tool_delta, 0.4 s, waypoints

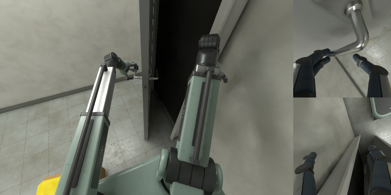R 314 485 452, 37 93 4, -93 37 -4, 126, tips 0 -75 146, 12 74 147, -12 74 147. L -93 640 710, 41 80 43, -41 58 -70, 57, tips 0 36 146, 12 -38 147, -12 -38 147. Camera 1641, 0 79 61, 100 0 0

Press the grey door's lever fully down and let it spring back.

R500500500 L507526523496500482486t500500500i500502500m500505500
